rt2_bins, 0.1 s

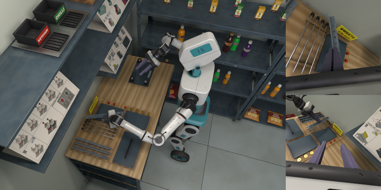R 472 40 356, 59 53 -61, 71 -70 9, 50. L 638 390 145, 61 -33 -72, 35 -70 62, 3. Base. Camera 97 1101 1727, 17 -52 -83, -95 -30 -1

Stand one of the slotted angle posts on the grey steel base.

0 128 130 128 137 133 118 155 126 117 132 115 129 135 255 128 128 128
